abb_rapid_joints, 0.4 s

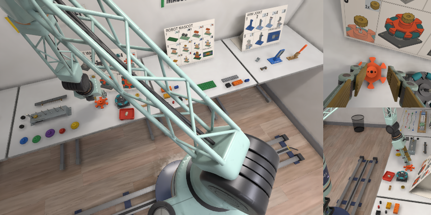R joints -37 56 114 -121 18 -18, 713 407 93, 40 -2 -91, -8 -100 -2, 51. Torso joints 256. Camera 43 189 919, 47 -16 -87, -32 -95 0
MoveAbsJ [-37.1,56.2,114.5,-121.2,17.7,-17.9], vmax, fine, tool0;
g_MoveTo 51.5;
Set_torso [256.3];

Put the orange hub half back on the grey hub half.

MoveAbsJ [-37.2,57.2,112.8,-123.1,17.3,-20.0], vmax, fine, tool0;
